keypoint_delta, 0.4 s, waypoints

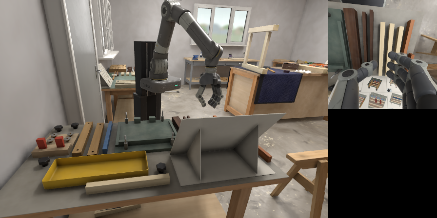R 262 324 912, 5 100 1, 98 -5 20, 26, tips 0 -25 176, 30 24 178, 0 24 178, -30 24 178. Base. Camera 1353, 1 37 93, 100 -3 0

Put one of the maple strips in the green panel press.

R500604500504499500496500499t500500500i500500500m500500500r500500500
